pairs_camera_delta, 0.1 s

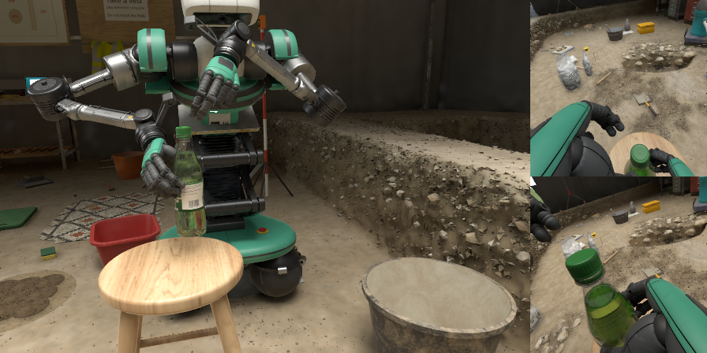R -168 10 779, 76 64 -9, -30 23 -92, 53, tips 15 14 124, 21 82 125, 3 83 125, -13 78 121, -28 79 109. L -142 -134 748, -45 89 7, -26 -20 94, 56, tips 15 -11 124, 24 -82 126, 7 -83 125, -10 -40 66, -22 -39 60. Camera 795, -3 -97 -23

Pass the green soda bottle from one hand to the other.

R: position x=-1 y=-1 z=+0 rotation rx=-0.1 ry=+0.0 rz=+0.0 grip=-15 thumb thumb_x=+3 thumb_y=+36 thumb_z=-10 index index_x=+0 index_y=-23 index_z=-4 middle middle_x=+0 middle_y=-12 middle_z=-2 ring ring_x=+0 ring_y=-4 ring_z=-1 little little_x=+0 little_y=+0 little_z=+0 | L: position x=-7 y=+17 z=+4 rotation rx=+0.1 ry=+0.5 rz=+0.1 grip=-3 thumb thumb_x=+0 thumb_y=-2 thumb_z=+0 index index_x=+0 index_y=+2 index_z=+0 middle middle_x=+0 middle_y=+2 middle_z=+0 ring ring_x=+0 ring_y=+0 ring_z=+0 little little_x=+0 little_y=+0 little_z=+0
